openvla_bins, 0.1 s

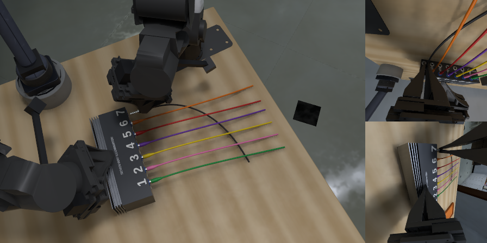R -130 57 630, 65 2 76, 60 -63 -49, 0. L -70 -26 688, -48 55 69, 33 84 -44, 5. Camera 643, -4 -44 -90

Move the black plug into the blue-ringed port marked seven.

128 128 128 128 128 128 0 127 128 128 128 126 130 0
